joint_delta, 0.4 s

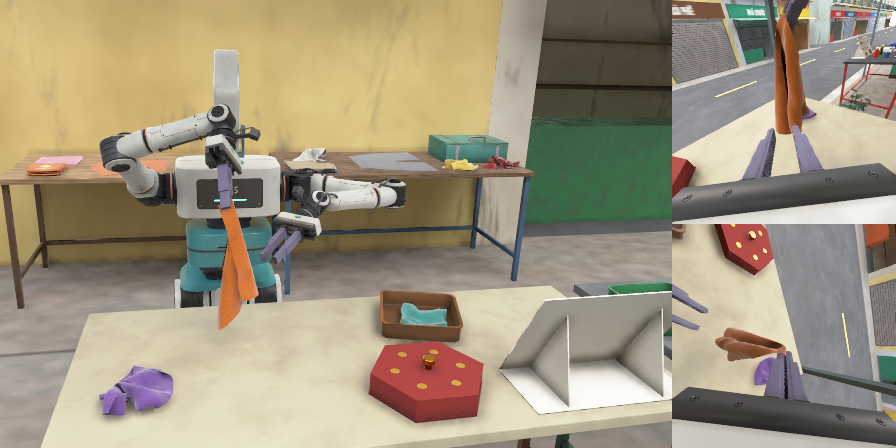R joints 122 16 -80 86 -102 96 3, 557 -36 1194, 69 -1 -72, 65 -40 64, 2. L joints 89 68 -87 138 44 -36 53, 484 83 1027, 69 -63 -36, -67 -74 0, 31. Torso joints 287. Base. Camera 2008 -117 1606, -93 23 -30, 23 97 4

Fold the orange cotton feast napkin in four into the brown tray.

R499466498447498517599498 L480488508508451472543500 B500500500
